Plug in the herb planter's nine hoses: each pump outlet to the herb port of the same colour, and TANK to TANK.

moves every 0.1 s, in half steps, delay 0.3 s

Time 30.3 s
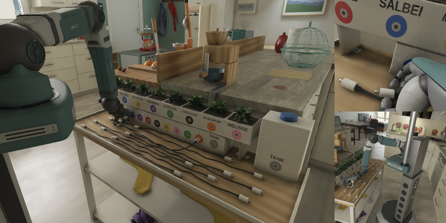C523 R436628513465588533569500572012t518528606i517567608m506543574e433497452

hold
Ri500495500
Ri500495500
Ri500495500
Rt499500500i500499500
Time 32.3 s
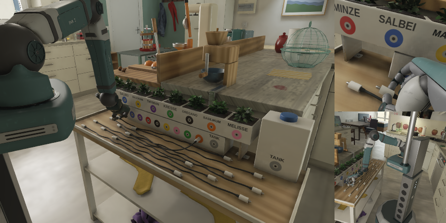C523 R435621511465587533569501573001t519534606i519557608m507544565e432491451

hold
R528466481495510505500
R555436457490522511500
R580440439489532515500t500516491i503484490m500501500
R592468430489534515500t501519488i504481487
R599490426489536513500t502522486i505479485
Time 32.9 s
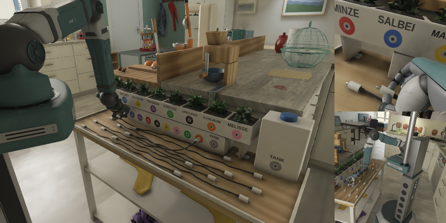C523 R436619510464587533571502571001t519534607i519557608m507544563e433488449

R600496423489538513500t502525483i505477482
R600498421489538513500t502527480i506475479
R602500421491540513500t503529478i507473477
R602502421493540512500
R602500421493540512500
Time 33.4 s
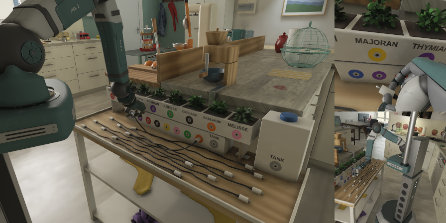C523 R459610492464586536588518545002t519535606i518557608m507545563e446475440

R602500421493540514500
R602500421493542514500
R602500421493542514500
R601500419495540514500
R601500419495540514500
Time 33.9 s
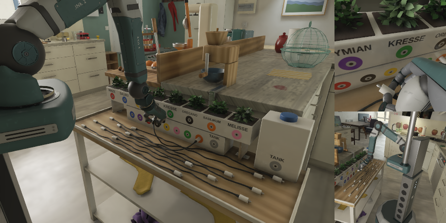C523 R486610471468584544594533506001t519536606i518558608m507545563e465472426

R601500419495540514500
R599500419495540514500
R598502422497538513500
R595508427497538513500
R590520432497536513500
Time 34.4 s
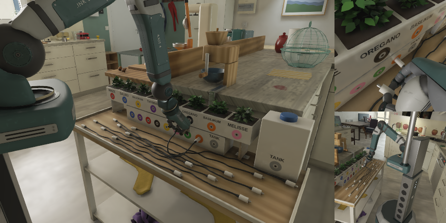C523 R510610453474583550586543473001t519536606i518558608m507545563e475472415

R580540447497530513500
R563554464499524511500
R538540480500514506500
R515516492
Rt502526480i507473478
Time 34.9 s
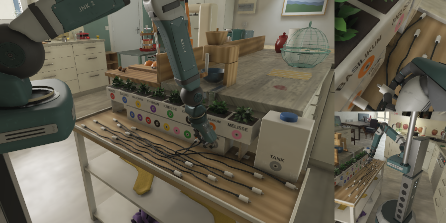C523 R533614436481581555567552447001t519536606i518558608m507545563e486478403

R500500498t502523483i506476481m500500498
Rt501520487i505478485
Rt500516490i504482488m500501497
R500500500500498500500t499513492i503485490m500500499
R504502507496488501500m500500501
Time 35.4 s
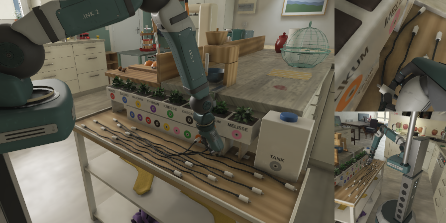C523 R538620434483581556562553442001t519535606i518558608m507545563e489484402

R510504514493480504500
R513502517495484503500
R512500516
R514498515500498500500
R514500513
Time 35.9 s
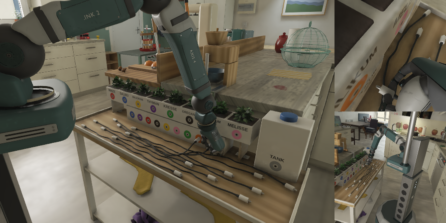C523 R539620435478582553565553446002t519534606i519557608m507546561e490485403

R511498510t501516491i502484489m500500501
R506500507t503519489i503481487
Rt504522487i504478484
Rt505524485i505476482
R505500505t506528481i506473478
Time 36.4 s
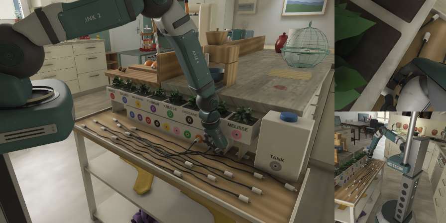C523 R541620437475582551567553448002t516535606i519558608m507546562e490487404

R506500507503504495500t506529479i507473476
R508498506508510490500
R508498506509512487500
R508496506509512487500
R508496506506508492500
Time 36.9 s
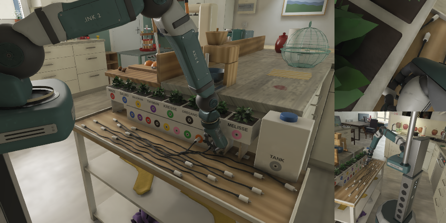C523 R541620438478582553567552447001t516535606i518558608m507546563e490487404

hold
R509496504501500498500
hold
hold
hold
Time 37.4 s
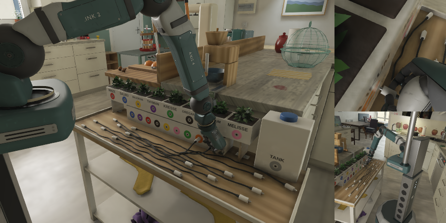C523 R542620439487580559566551445001t516536606i518558608m507546563e490486404

R511494510500510506500
R514494515500518515500
R517494518500518515500
R520494522500512508500
R517496520499506504500
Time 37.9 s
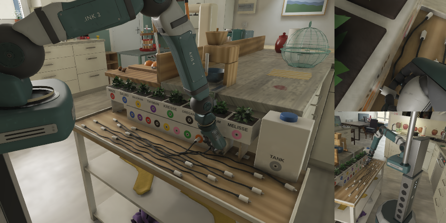C523 R542620439487580559564552444001t515536606i518558608m507546563e490487404

R519494520500502502500
R519496520
R519496518501500498500
hold
R517496516
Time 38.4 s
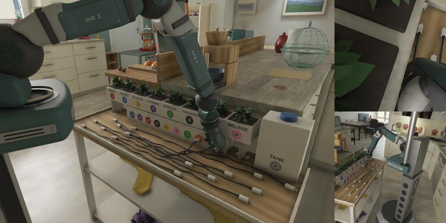C523 R543620440485579560553557437000t512537605i518559608m507546563e490488405

R516496515t508521486i505477483
R508498506t503508496i502491496
R502498500t500499500i500501500
R500500498t500497500i499503500
R497498497t500494502i499504500
R495482479500502500500t503490501i499507499m500499505
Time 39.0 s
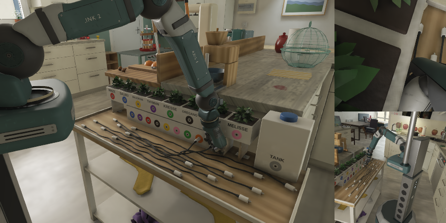C523 R543619440486579560553557437001t511537605i519559609m507546563e490487405

R486462462500504500500t505492501i499507499m500499506
R460446471500492494500t505496500i500504499m500500506
R429446495501476487500i500500499m500500506
R406462530500460484500t502501500i500499500m500499505
R397482557500450482500i500499500m500499504
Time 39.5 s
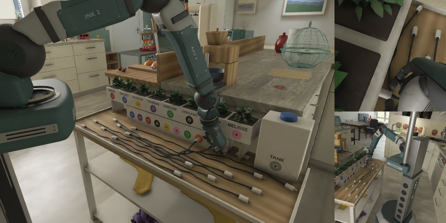C523 R542616437488579560553557437013t513527606i517567608m507545566e489483403

R395496574500446482500
R394498580500446482500
R392500581500446482500m500500501
R392500581501446481500
R392500581501444481500
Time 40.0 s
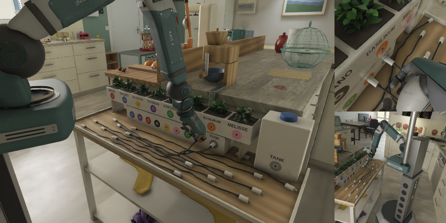C523 R519607444479581554579547460013t517527606i517567608m507544573e478470408

R392500581503444479500
R390500581503444479500
R390502581503446481500
R392504579505446480500
R395510576507448478500
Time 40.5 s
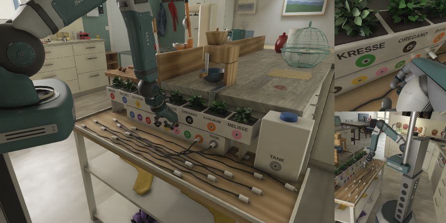C523 R489608466470587540595528510013t517528606i517567608m507544574e463469425

R405526567507450478500
R421540555507458480500
R451532533505474488500
hold
hold
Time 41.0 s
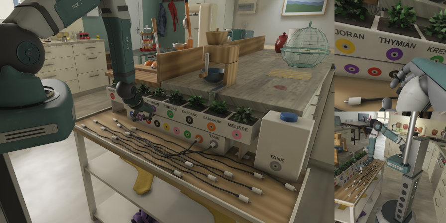C523 R464611483472591529584509554013t517528606i517567608m507544574e449477439

R498500500500500500500
hold
hold
R496520516493492498500
R491542531484482496500
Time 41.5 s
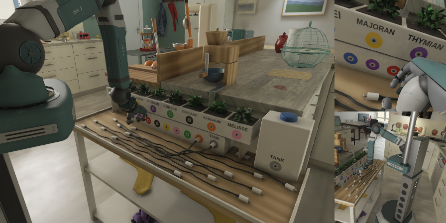C523 R460614486473592528579505561013t517528606i517567608m507544574e448479441

R491550531484482496500
R495542520489486497500
R498534509493492498500
R499528502
R500516500
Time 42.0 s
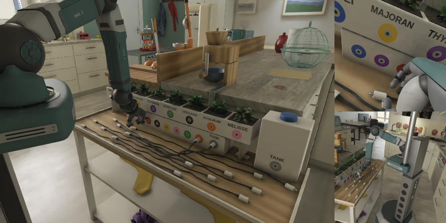C523 R458621491473595518574508567013t517528606i517567608m507544574e447484443

hold
R502500500
hold
R500500500
hold
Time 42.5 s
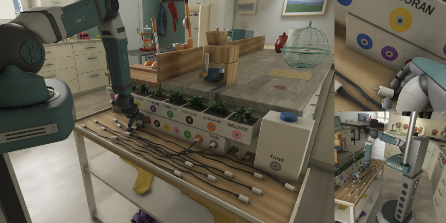C523 R458627492473595514571509569013t517528606i517567608m507544574e447489445

Rt501504500i501495500
hold
Rt500504500i500495500
Ri500495500
Rt500502500i500495500
Rt500498500i501495500
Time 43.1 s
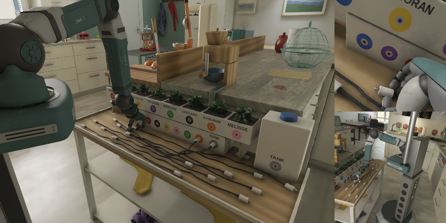C523 R458627492473595515571509569008t518531606i518563608m507544574e447489445

Rt500498500i500499500
Rt501510495i502490494m500500498
Rt503522488i504481486m500500497
Rt504530480i506475479m500500497
R500486500m500500497
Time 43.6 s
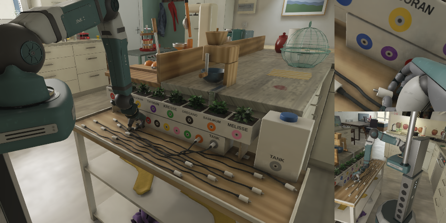C523 R458627492473595515571509569005t517530606i518558608m507544574e447489445

R500462498500504502500t503529479i506474478m500500497
R505448495500514510500t503528480m500500497
R514452490501532520500t503527480i507473477m500500497
R521464486501546529500m500500497
R525474485500552531500
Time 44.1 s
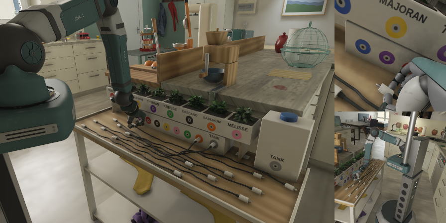C523 R458621491471594516574511566001t519535606i519558608m507544569e447483443

R527484483500552531500m500500497
R529490484499552529500
R529496483499554529500
R531498482500554527500m500501498
R531500482500554527500
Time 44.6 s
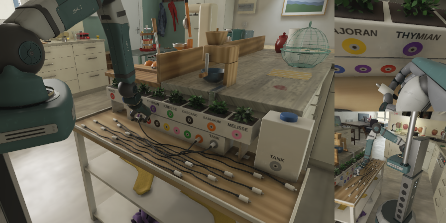C523 R464614488458585533590533528000t519536606i518558608m507544565e450477439

R531504482498556525500
R529508484498556525500
R528514487500556523500
R528522489500556523500
R528530489497556521500
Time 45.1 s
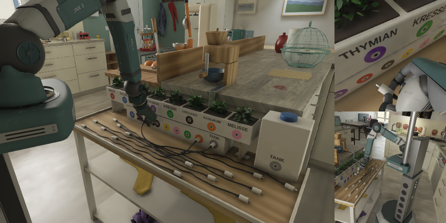C523 R470614485460576552584553488001t519536606i518558608m507545563e453476437

R523526492498544517500
R514514497500522508500
R506502499500506502500
hold
hold
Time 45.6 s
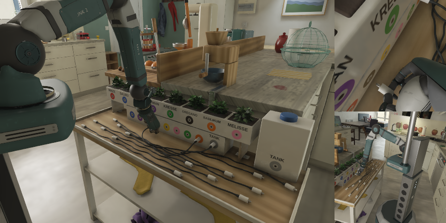C523 R477620483474570567560566454001t519536606i518558608m507545563e457481437

R500500498
R500500500498498500500
R505498505494490500500
R513498509490484500500
R514498513490488500500
R514498515
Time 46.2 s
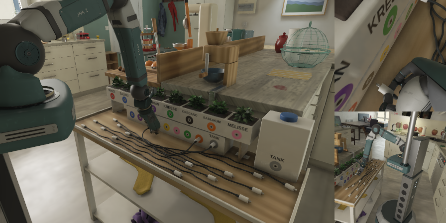C523 R477620483473571566560565454001t519536606i518558608m507545563e457481437

R512498516
R511500512
R509498510
hold
hold
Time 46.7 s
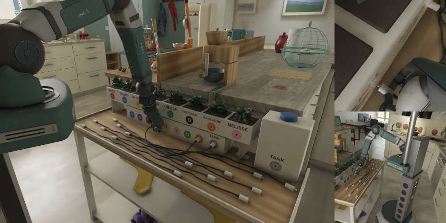C523 R480620486468574560563563455001t518536606i518558608m507545563e458482437

hold
hold
R505500511499510504500
R508498516498520507500t503526480i507472475
R512498522498520507500
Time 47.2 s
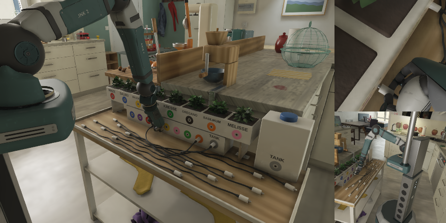C523 R481620487469574560563563455001t517536606i518558608m507545563e458482437

R512498524497514505500
R512498522
R512496524500504500500t507526480i507472477
hold
hold
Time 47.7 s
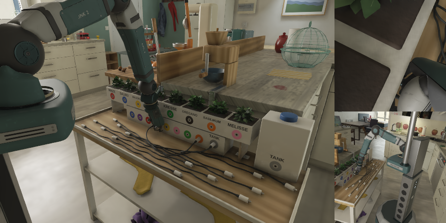C523 R482619489472574561553565445000t514536605i518559608m507545563e458483438

hold
R504498509t505514492i504483490
R500500500t501500500i500499500
R498500499t500498500i500502500
R499498496t499496500i499504500
R499484480t500491500i499508499m500499503
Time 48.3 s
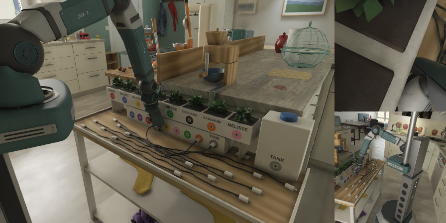C523 R482619489473574562552565445000t513536605i518559609m507545563e458483437

R498464459501498498500t502491501i499508499m500499507
R487452458506480490500t504495501i500504499m500498507
R476454471508460484500m500499507
R467466482509448477500m499500505
R462478487510446475500t501501500i500499500
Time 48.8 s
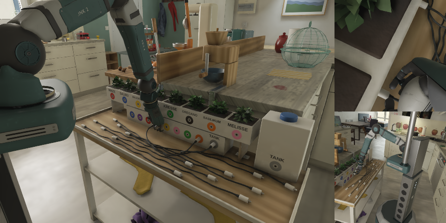C523 R482616484474574562553565446012t513528605i517567608m507544566e458478435

R460486487510446473500m500501502
R458494488507446471500
R456498488507446471500
R454500489507446469500
R454502489506446467500
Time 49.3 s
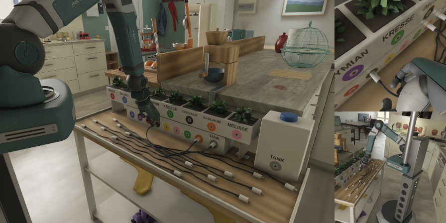C523 R473608478463575554582554481013t517527606i517567608m506543573e454469431

R454504489506448467500
R456510490506450466500
R461518491505450464500
R465528492505452464500
R467532492505456464500
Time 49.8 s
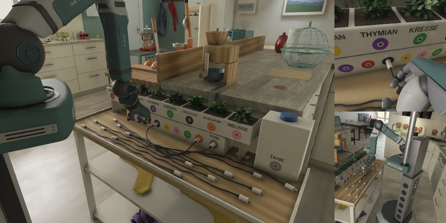C523 R462608475463584540592528527013t517527606i517567608m507544574e451470434

R478522495502472477500
hold
hold
hold
R496524517497502505500
